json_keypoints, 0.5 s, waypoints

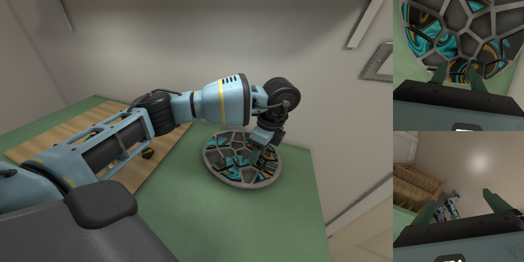R 307 -459 142, 0 0 -100, -50 -87 0, 110. L 593 122 56, 0 0 -100, 100 -8 0, 48. Base. Head 40 38. Camera 206 56 420, 60 51 -61, 64 -77 0
{"right": {"points": [307.0, -459.5, 262.0, 338.8, -402.5, 142.1, 274.3, -515.4, 141.8]}, "left": {"points": [593.0, 121.7, 176.0, 627.0, 119.0, 55.9, 558.7, 124.2, 56.0]}, "base": [0.0, 0.0, 0.000], "head": [0.700, 0.662]}

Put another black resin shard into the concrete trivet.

{"right": {"points": [307.0, -459.4, 262.0, 338.8, -402.5, 142.1, 274.3, -515.3, 141.9]}, "left": {"points": [590.4, 203.4, 202.9, 630.6, 207.6, 83.0, 550.6, 199.1, 82.9]}}
